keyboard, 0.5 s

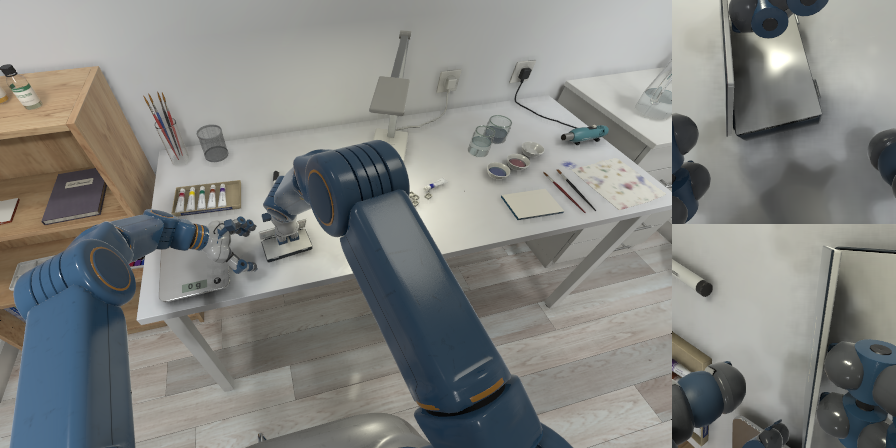R -141 670 594, -19 85 50, 30 53 -79, 36, tips 0 -30 108, 15 28 109, -15 28 109. L -227 707 533, 72 64 27, 22 15 -96, 86, tips 0 55 116, 15 -53 117, -15 -53 117. Camera 764, 0 76 65, 100 0 0

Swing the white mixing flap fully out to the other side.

R> a11 f1 w27 L> a12 r8 i1 q1 j2 x1
